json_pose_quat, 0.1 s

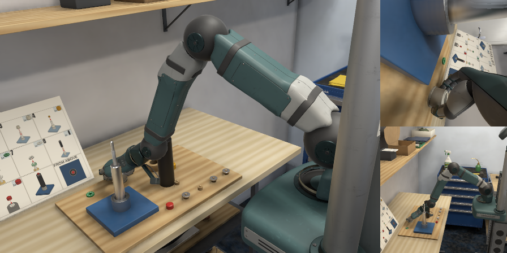R 671 180 36, 62 -34 -71, 48 88 0, 41, tips 15 17 124, 21 73 126, 4 73 126. Base. Camera -250 625 665, 70 -57 -43, -65 -76 -5
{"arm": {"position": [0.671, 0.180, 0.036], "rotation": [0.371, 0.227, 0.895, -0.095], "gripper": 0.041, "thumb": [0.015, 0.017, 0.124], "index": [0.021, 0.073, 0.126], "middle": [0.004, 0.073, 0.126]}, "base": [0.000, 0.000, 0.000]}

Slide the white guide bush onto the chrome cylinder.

{"arm": {"position": [0.671, 0.180, 0.038], "gripper": 0.023, "thumb": [0.017, 0.038, 0.120], "index": [0.021, 0.061, 0.123], "middle": [0.004, 0.067, 0.124]}}
